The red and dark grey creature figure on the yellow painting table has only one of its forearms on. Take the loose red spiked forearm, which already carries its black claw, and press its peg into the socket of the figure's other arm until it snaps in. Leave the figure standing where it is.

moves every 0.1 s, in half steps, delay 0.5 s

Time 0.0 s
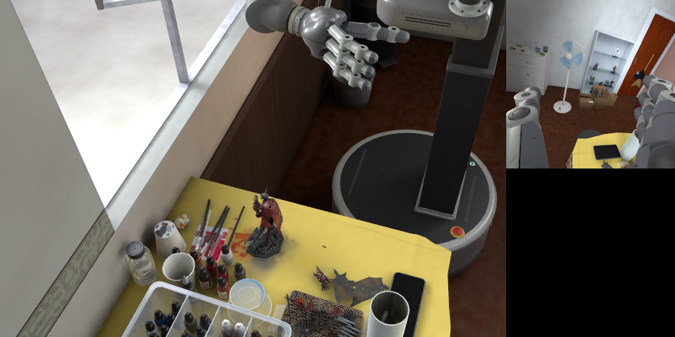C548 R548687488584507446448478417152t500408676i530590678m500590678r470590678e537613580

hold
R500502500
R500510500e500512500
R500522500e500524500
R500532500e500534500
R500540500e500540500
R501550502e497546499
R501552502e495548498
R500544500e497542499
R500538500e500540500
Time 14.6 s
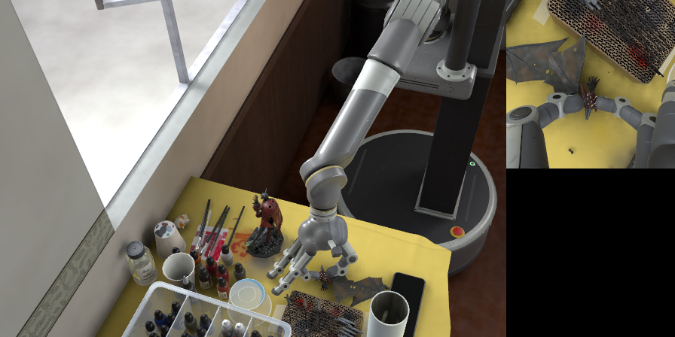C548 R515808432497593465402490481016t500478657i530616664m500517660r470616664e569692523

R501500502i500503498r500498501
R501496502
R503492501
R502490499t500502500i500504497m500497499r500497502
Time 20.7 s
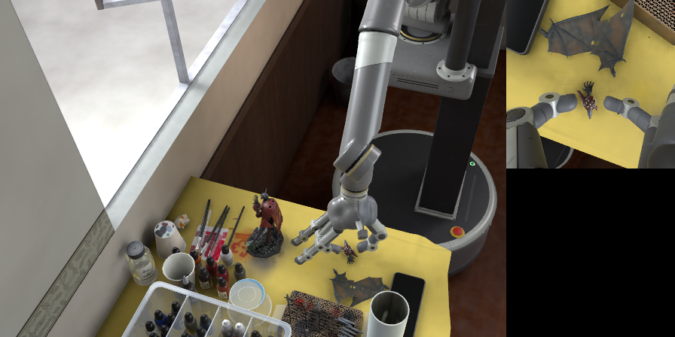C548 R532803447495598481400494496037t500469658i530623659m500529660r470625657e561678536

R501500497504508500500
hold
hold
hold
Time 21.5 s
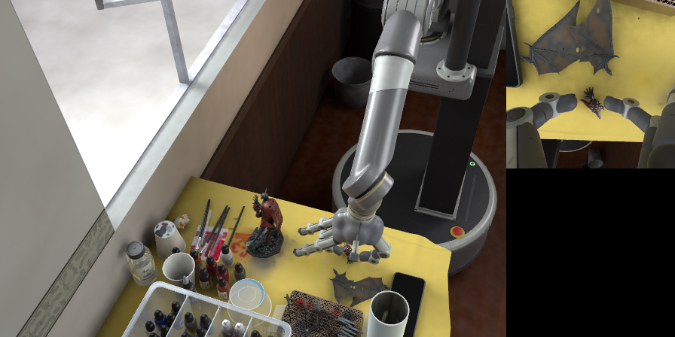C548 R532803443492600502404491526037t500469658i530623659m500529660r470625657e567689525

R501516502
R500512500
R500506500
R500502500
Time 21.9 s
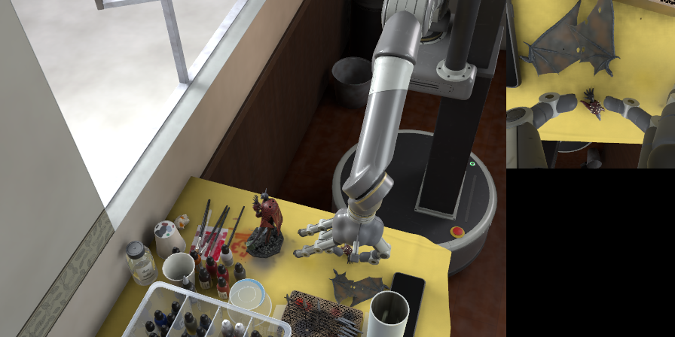C548 R532805443492600502403491524037t500469658i530623659m500529660r470625657e567690525

R501502502
Rt500507500m500495500
hold
Rm500495500
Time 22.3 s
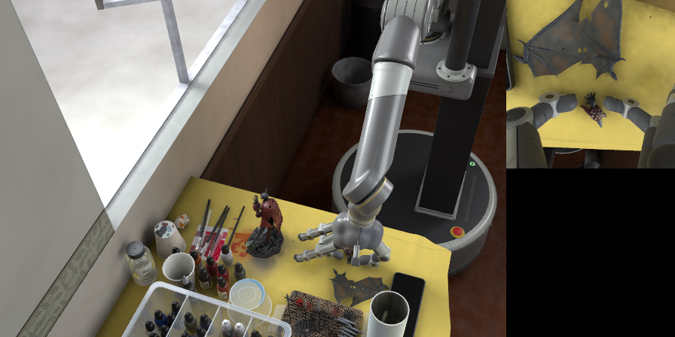C548 R532808443492600502403491523037t500469658i530623659m500529660r470625657e567692524

Rm500495500
R500500500t500502500m500495500
Rt500502500m500495500
Rt500503500m500495500
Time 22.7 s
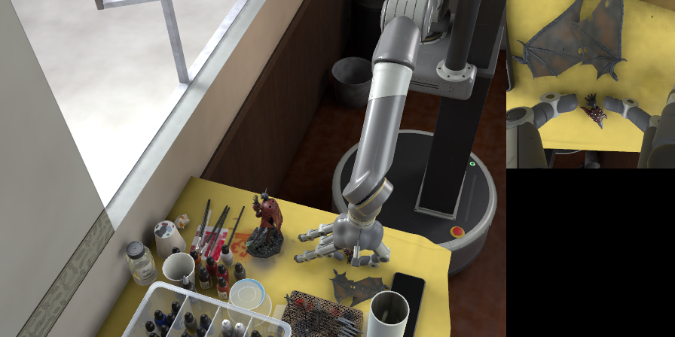C548 R533809443492600502403491523033t500471658i530623659m500527660r470625657e567692524

Rt500504500m500495500
Rt500504500m500495500
Rt500504500m500495500
Rt500504500m500495500
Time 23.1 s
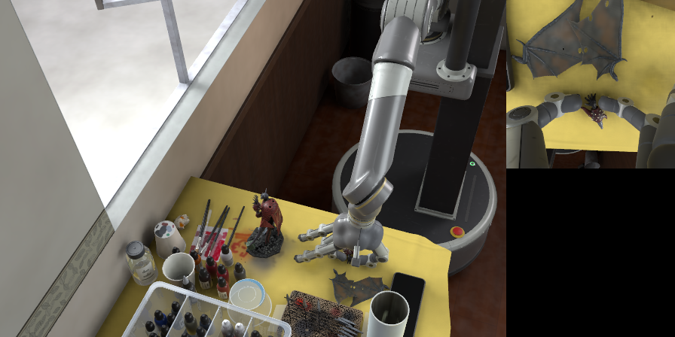C548 R533809443492600502403491523022t500475658i530623659m500521660r470625657e567692524

Rt500499499m500499499
Rt500502498i500500499m500495497r500499501
Ri500499501r500497502
Rt500504499i500499501m500494498r500497503
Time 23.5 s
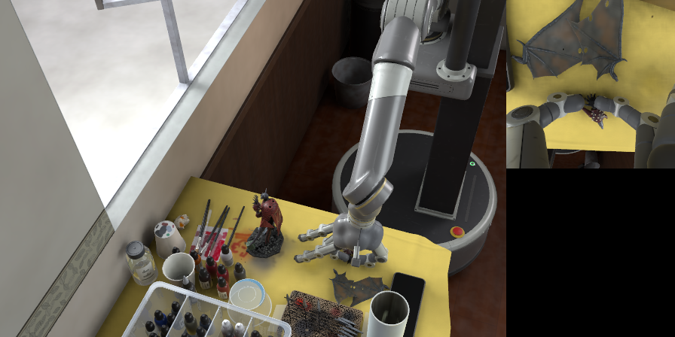C548 R533809443492600502403491523013t500479658i530623659m500515660r470625657e567692524

Rt500504499r500497502
Ri500499501m500493497r500495504
Rt500504498m500492496r500495504
Rt500504498i500498502m500491495r500494504
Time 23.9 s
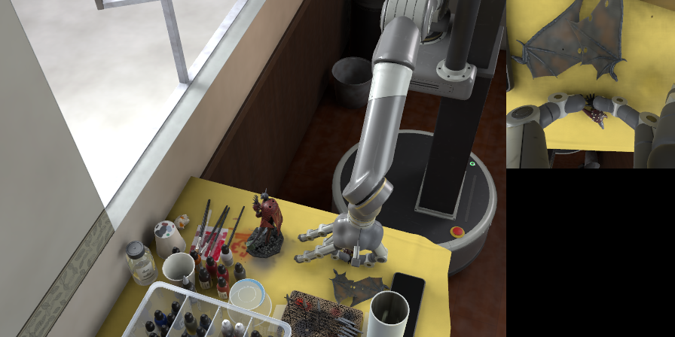C548 R533809443492600502403491523010t500480658i530621660m500514660r470624658e567692524

Rt500505498i500498502m500490495r500495504
R500498500
Ri500498501m500488494r500497502
R500496500
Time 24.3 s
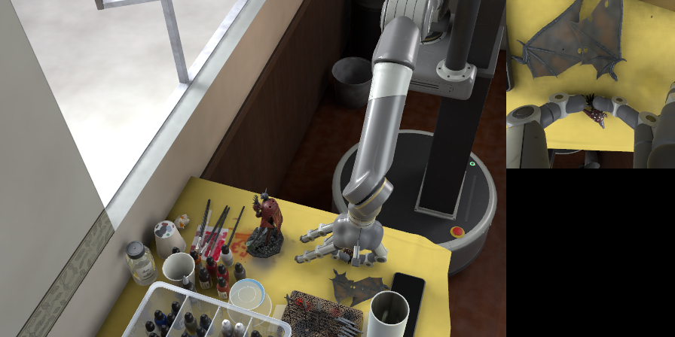C548 R533808443492600502403491523009t500481657i530621661m500513660r470619662e567692524

R501494502t500505499i500500499m500487492r500497502
R500490500t500505499i500502498m500486492
R500490500t500505499m500486490r500497502
R500488500t500505500i500502498m500485490r500495503
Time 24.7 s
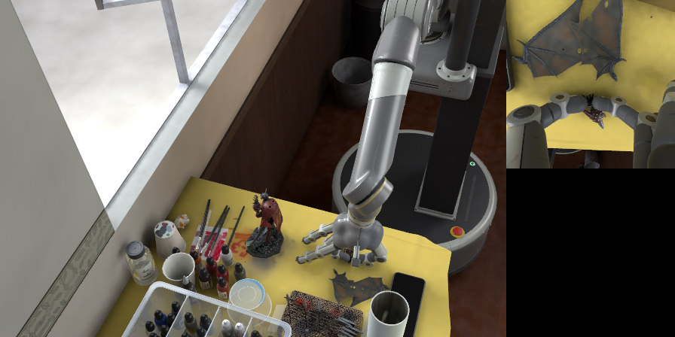C548 R533808443492600502403491523006t500483656i530617663m500513661r470614666e567692524

R500488500t500504500i500501500m500486490r500493504
Ri500501500r500492505
Rt500503500i500500499r500492504
Ri500498501r500493503
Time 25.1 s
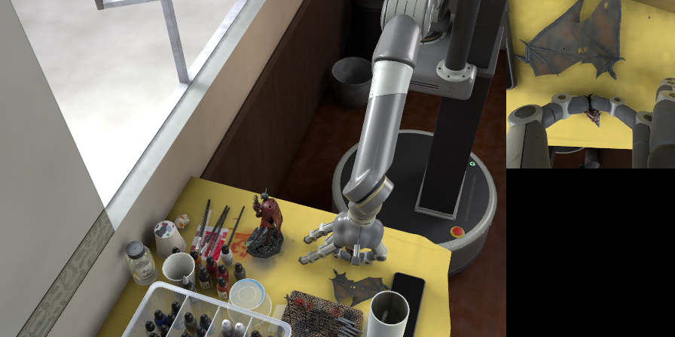C548 R533807443492600502403491523002t500485655i530611668m500511661r470610668e567691524

hold
R501498502t500503501m500485489r500496502
R500488504494498500500
R500474506487498501500
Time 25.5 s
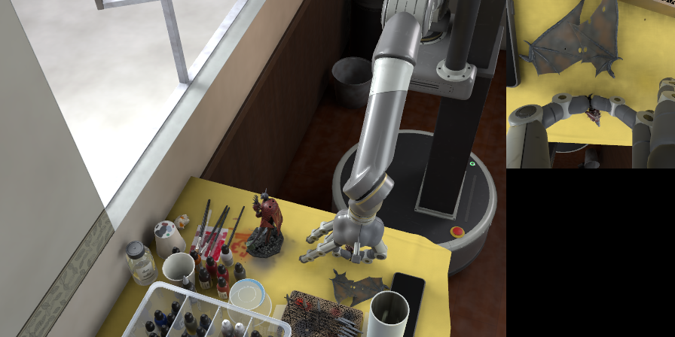C548 R533805443492600502403491523002t500486655i530611669m500511661r470603673e567690525

R501458513479498502500t500503500m500484487
R502450516474498504500m500485488
R500442522470502505500m500483487
R497440525465504505500
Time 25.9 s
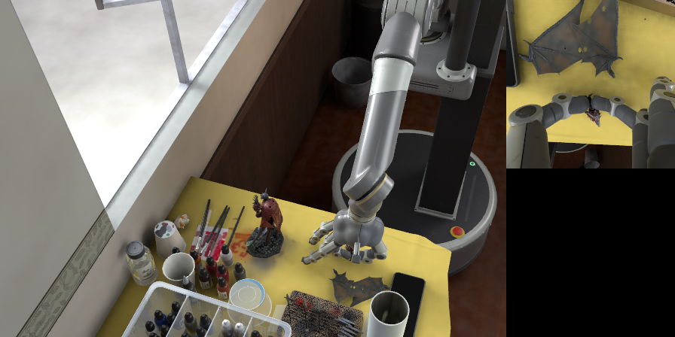C548 R533805443492600501403491522002t500486655i530603673m500511662r470596675e567690525

R495442526465504505500t500502501m500484488
R493446526466506507500t500503501m500483487
R491450525466510507500t500502501i500504497m500484487r500499500
R487452527467512509500
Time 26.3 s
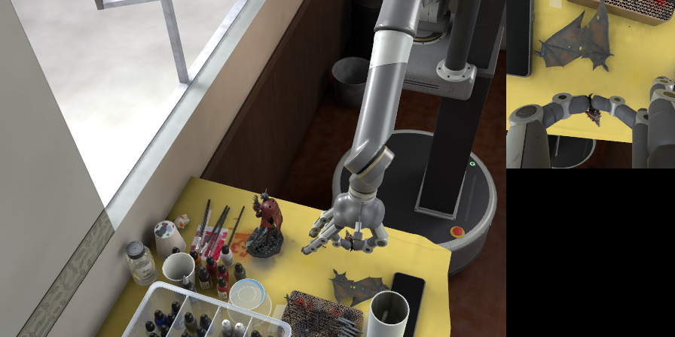C548 R533796446489598484403493522002t500486656i530603673m500511662r470595676e567677534

R485456527467512509500i500505497
R488460524469514508500m500483486r500501500
R484462526469516508500
R484462526469516508500t500503501m500481485
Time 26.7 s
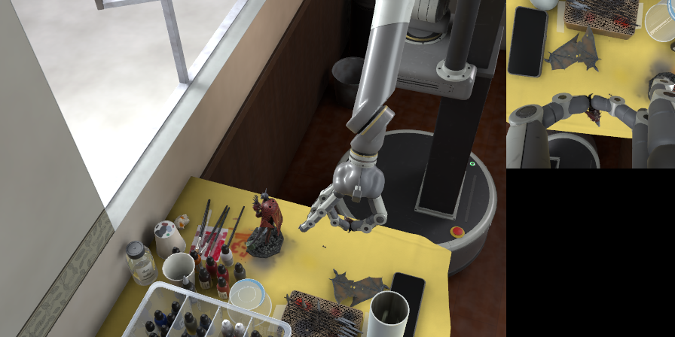C548 R531782451482589458405495530002t500486656i530603674m500511662r470594676e571658552

R481464527470518510500t500505500m500479483
R478468526470518510500t500503501m500481484r500499500
R478472526471520509500t500504500m500479482e514494507
R476472527471522509500t500506499m500477480e502496506
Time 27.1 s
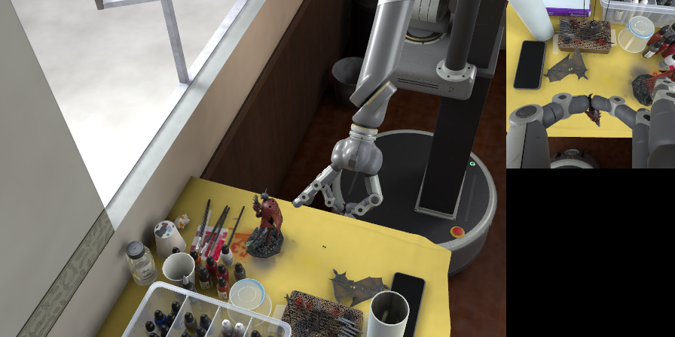C548 R528773456472577442408497539002t500486656i530606672m500511662r470594676e576652559

R475474525471522509500t500507499m500475478e496500500
R475478523471522509500t500509498m500473476r500501500
R473480524473522508500m500472474
R474480521473522508500m500471474e491512482
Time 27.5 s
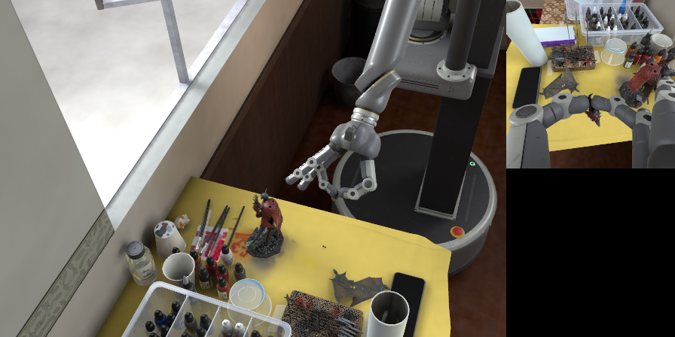C548 R524766462459559431414501551002t500486656i530608671m500511662r470594677e584648563

R471482520473524508500e483514479
R467484520472524507500
R466486518472524507500
R468488517473526508500
